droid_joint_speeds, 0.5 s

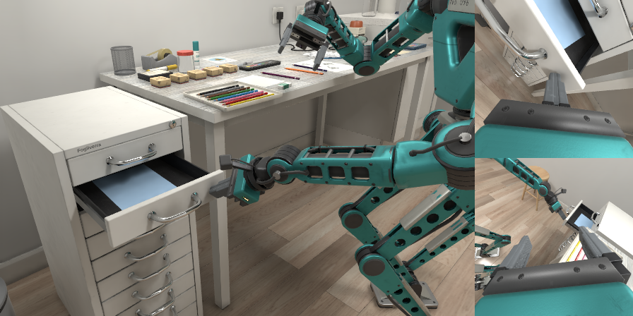R joints 25 41 -10 122 -94 76 -56, 433 -134 874, 32 80 -51, 90 -8 43, 94. L joints 42 29 -58 66 58 -21 -152, 640 142 614, 70 -44 -56, -15 -86 49, 0. Torso joints 39. Camera 559 859 1041, 4 -90 -43, -100 -4 -2

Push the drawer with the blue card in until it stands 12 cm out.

[0.00, 0.00, 0.00, 0.00, 0.00, 0.00, 0.00, 0.00, 0.17, -0.29, -0.07, -0.42, 0.16, 0.09, -0.17, 1.00, 0.000]
